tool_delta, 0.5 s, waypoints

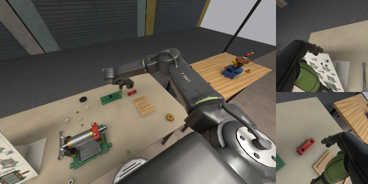R -88 492 483, -1 100 0, 66 0 75, 96, tips 15 -11 123, 24 105 125, 6 105 125, -10 40 66, -21 39 59. L -479 270 108, -1 100 0, 88 1 -47, 96, tips 15 10 123, 24 -103 125, 6 -104 125, -10 -40 66, -21 -40 59. Base. Head -28 47. Camera 1422, 0 73 68, 100 0 0

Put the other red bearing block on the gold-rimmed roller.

R523576580500500531500t500500500i500500500m500499500r500500500l500500500 L500500500500500500500i499499499m500499500r500500500l500500500 B500500500
